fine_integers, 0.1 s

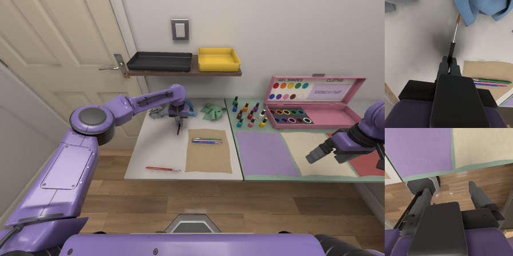R 334 -470 175, 0 0 -100, 0 -100 0, 94. L 622 71 39, 0 0 -100, -11 -99 0, 9. Base. Head 0 50. Camera 127 0 589, 64 0 -77, 0 -100 0
33420,-46959,17469,31408,23,37,9400,62217,7089,3878,31323,-1767,43,948,0,0,0,-15,8715

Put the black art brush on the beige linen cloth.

33424,-46957,17493,31402,32,38,9400,61928,6475,4864,31009,-4761,34,668,20,0,6,-18,8715
